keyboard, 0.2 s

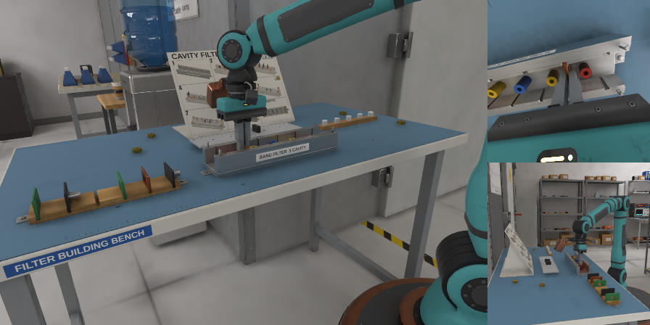R -10 244 756, -1 100 -1, -88 -1 -48, 4. Camera 295, -1 36 93, 100 4 0

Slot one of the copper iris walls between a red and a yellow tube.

> f1 w1 z11
